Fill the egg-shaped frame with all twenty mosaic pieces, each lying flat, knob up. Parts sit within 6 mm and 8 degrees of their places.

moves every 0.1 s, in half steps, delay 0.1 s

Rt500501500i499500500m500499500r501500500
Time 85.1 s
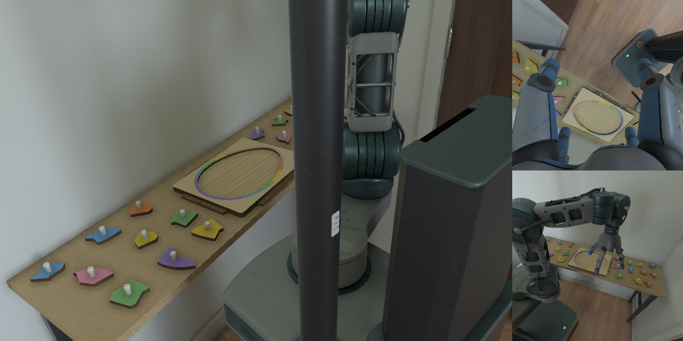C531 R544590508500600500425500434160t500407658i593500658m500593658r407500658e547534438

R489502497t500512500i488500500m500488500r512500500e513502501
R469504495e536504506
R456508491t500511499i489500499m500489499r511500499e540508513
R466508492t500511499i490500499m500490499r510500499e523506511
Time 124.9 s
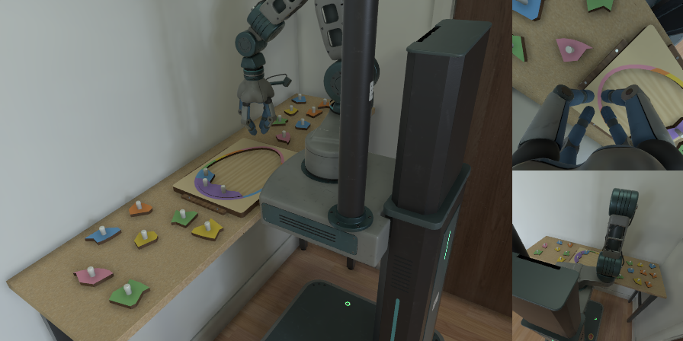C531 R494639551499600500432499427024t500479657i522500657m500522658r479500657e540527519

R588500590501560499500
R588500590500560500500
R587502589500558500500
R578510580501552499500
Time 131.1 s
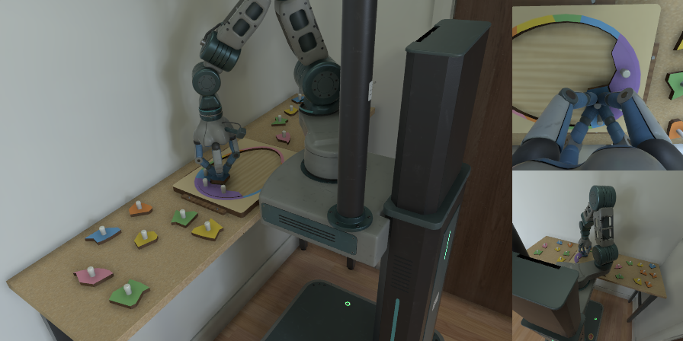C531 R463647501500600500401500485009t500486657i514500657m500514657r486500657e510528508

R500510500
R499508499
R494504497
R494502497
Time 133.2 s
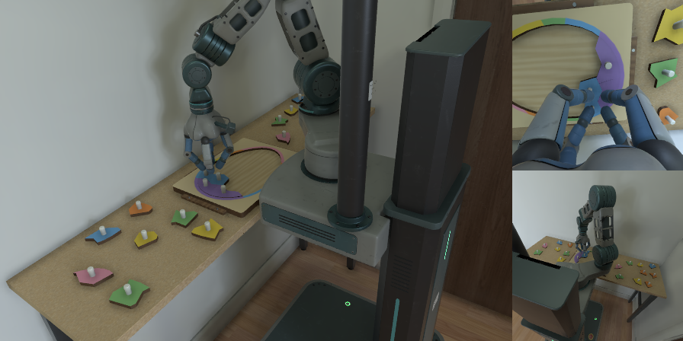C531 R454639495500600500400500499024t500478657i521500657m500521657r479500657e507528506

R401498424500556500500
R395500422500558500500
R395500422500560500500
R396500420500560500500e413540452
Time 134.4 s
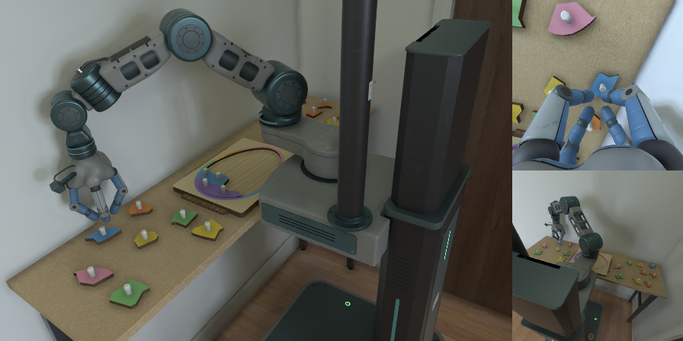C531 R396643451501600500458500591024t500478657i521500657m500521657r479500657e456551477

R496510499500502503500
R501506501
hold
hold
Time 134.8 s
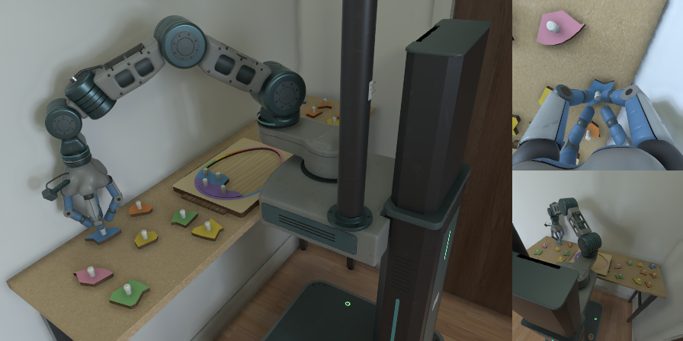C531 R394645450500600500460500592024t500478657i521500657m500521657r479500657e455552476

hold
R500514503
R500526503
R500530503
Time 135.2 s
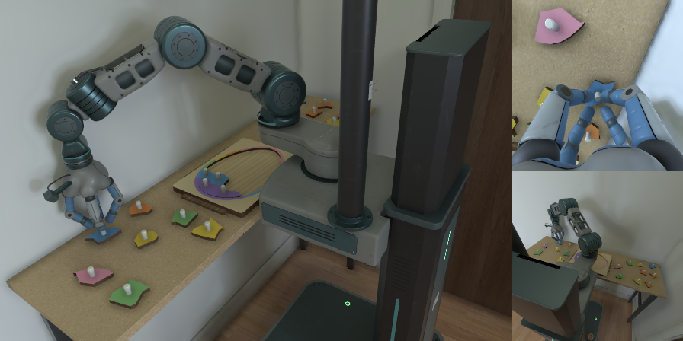C531 R395648450500600500460500592024t500478657i521500657m500521657r479500657e455553476

R500522500t500504500i496500500m500496500r504500500
R500514500
R500508500t500504500i496500500m500496500
R500504500t500504500i495500500m500496500r504500500
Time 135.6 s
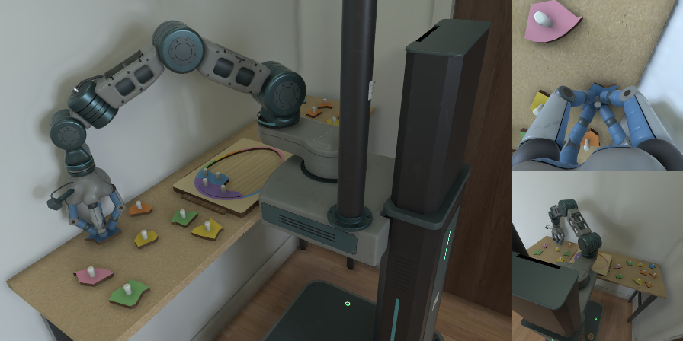C531 R394652450500600500460500592016t500482657i518500657m500517657r482500657e454555476

Rt500504500m500496500
Rt500505500i495500500m500496500r504500500
Rt500499500i499500500m500501500r504500500
Rt500502499i496500498m500497498r503500499
Rt500505497i492500495m500491495r507500496
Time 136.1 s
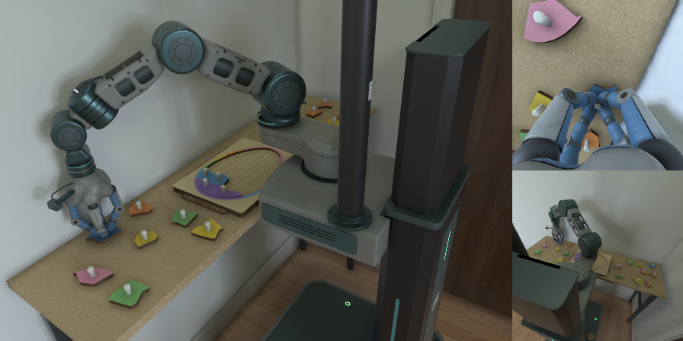C531 R394652450500600500460500592012t500485658i515500658m500516658r485500658e454555476

R500498500t500508496i487500493m500487494r511500494
R500484500i488500494r511500494
R503468500i489500494
R514458505500502500500
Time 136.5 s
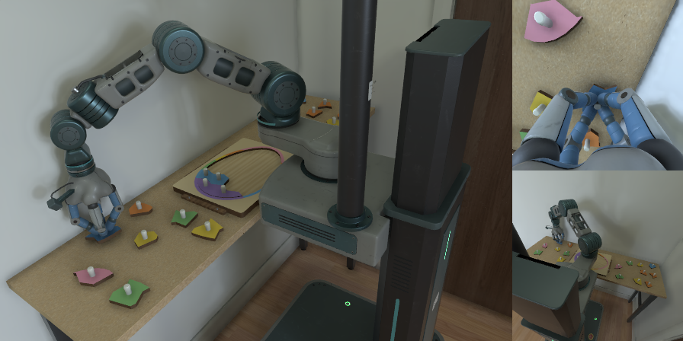C531 R394649450500600500460500592009t500486657i513500657m500514657r486500657e455553476

R527454512m500490494e532476519
R551456524500504500500
R579460534500506500500
R600474543500506500500
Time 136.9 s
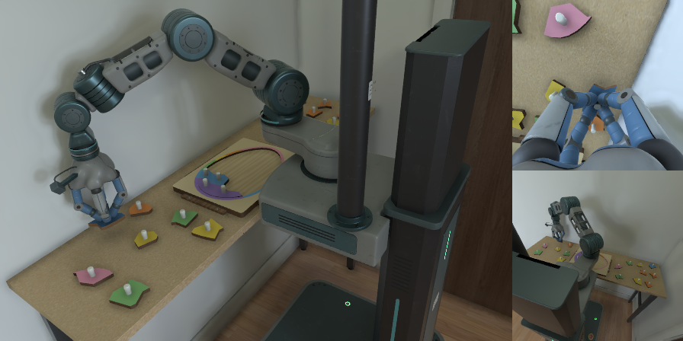C531 R403640454499600500462500593009t500486657i513500657m500514656r486500657e466545482

R610488547500508497500
R616498550500508497500
R617500548500508497500
R619500550500508497500
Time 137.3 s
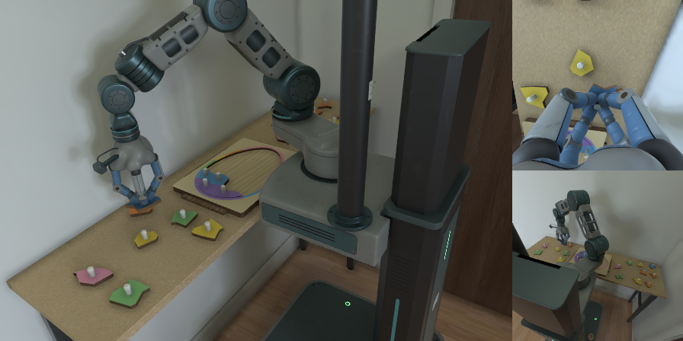C531 R426638464499600500467500595009t500486657i513500657m500514656r486500657e485535491

R619500550500508497500
R616500550500508500500
R616498550500508500500
R617498548500510497500
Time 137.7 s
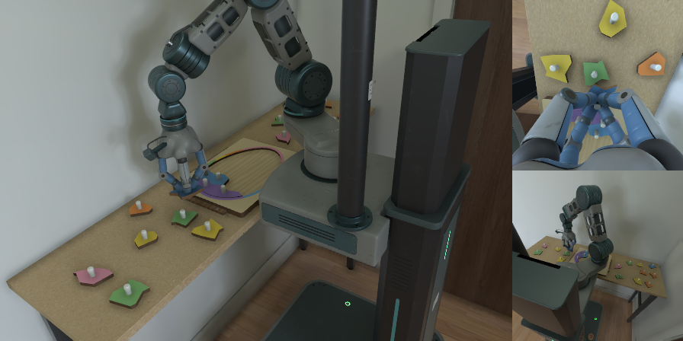C531 R451638474499600500473500596009t500486657i513500657m500514656r486500657e505528500

R614500548500508497500
R604508544500508497500
R590516539500506497500e573496520
R563524527500504497500e547504503
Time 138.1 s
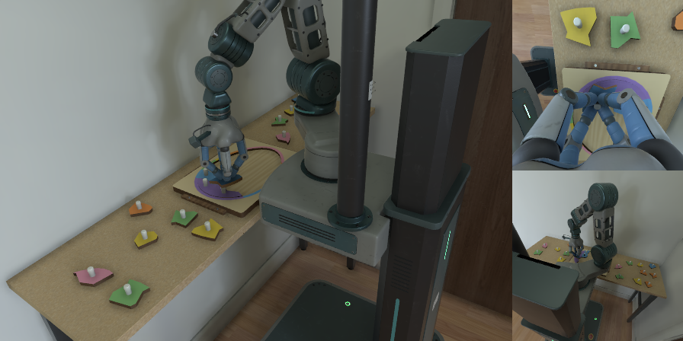C531 R474639484499600500479500598009t500486657i513500657m500514656r486500657e524525507

R540530516501502499500e518506493
R516528507e497506489
R503522503e490506490
R500514500
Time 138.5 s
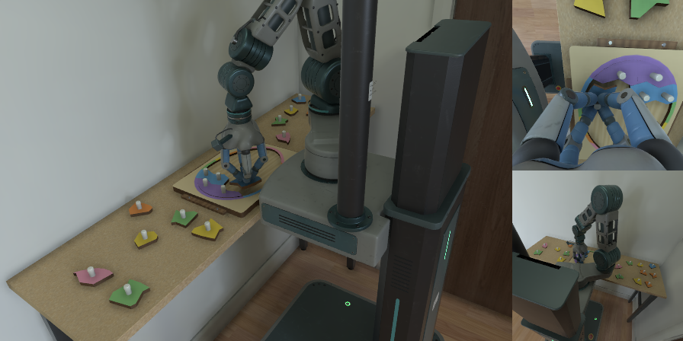C531 R482644487500600500480500598009t500486657i513500657m500514656r486500657e526526506

R500508500
hold
hold
Rm500491496r511500494
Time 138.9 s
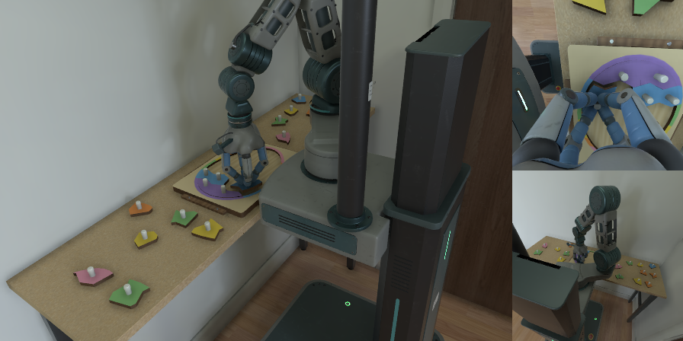C531 R482646487500600500480500598009t500486657i513500657m500514656r486500657e525526505

hold
R500502500500502500500
R500506500
R501512501500502500500
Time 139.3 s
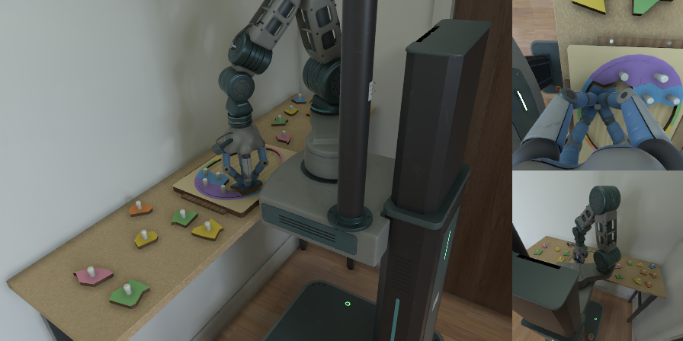C531 R482647487500600500481500598009t500486657i513500657m500514657r486500657e524526505

R501514501
R500512500
R500508497
R498504496
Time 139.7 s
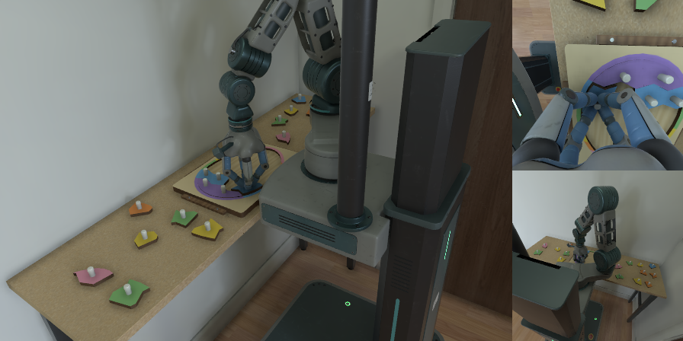C531 R482649487500600500482500598009t500486657i513500657m500514657r486500657e522527504

R500502494
R498502493t500505497i492500496m500493496r508500495
Rt500502499i497500499m500497499r503500499
Rt500499500i501500500m500501500r499500500
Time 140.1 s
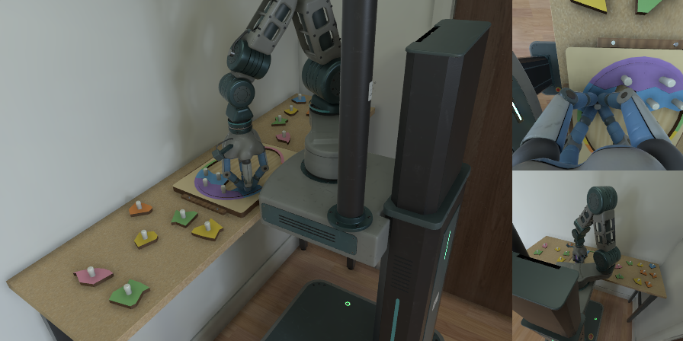C531 R482650486500600500482500598009t500486657i514500657m500514657r486500657e521527503

Rt500497500i503500500m500503500r497500500
Rt500495500i505500500m500505500r495500500
Rt500494500i507500500m500506500r494500500
Ri505500500r496500500
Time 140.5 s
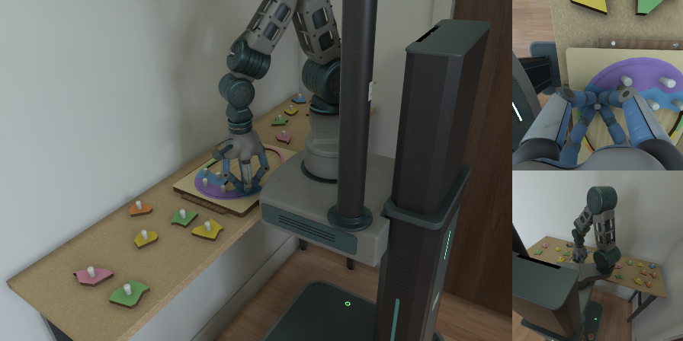C531 R482650486500600500482500598019t500481657i518500657m500519657r481500657e521527503

hold
hold
hold
R500480500t500500501r500500501
R500462503
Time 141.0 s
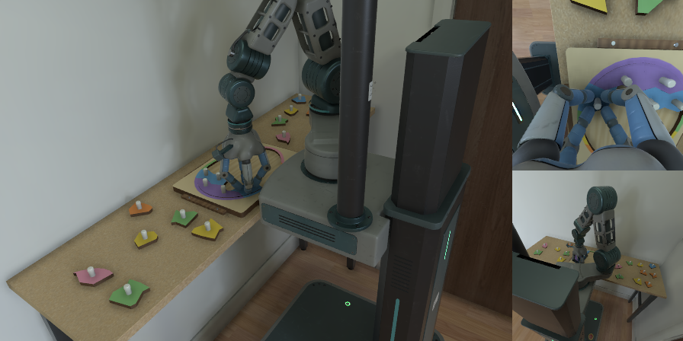C531 R482648486500600500482500598024t500478657i521500657m500522657r479500657e523527504

R505456513500498500500
R509462528500496500500
R517468555500490500500
R523476580500486500500e563496513
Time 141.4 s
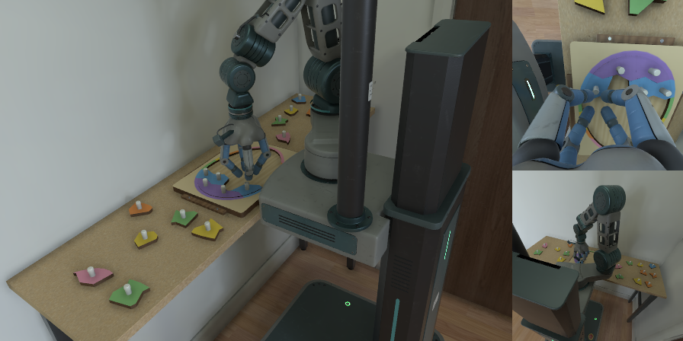C531 R484640492500600500478500598024t500479658i521500657m500522657r479500658e533525509

R531486601500482500500e559500501
R537496615501480499500e549502497
R537500621501478499500e534504502
R537502621501478499500
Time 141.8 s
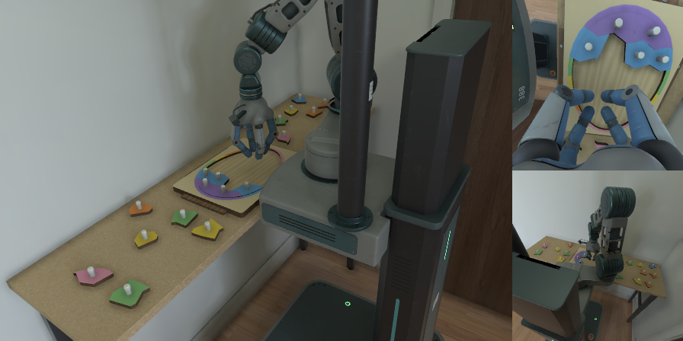C531 R491638516500600500464500593024t500479658i521500657m500522657r479500658e544525509

R537500621500478500500
R537500621500478500500
R537500621503478500500
R537500621503476500500
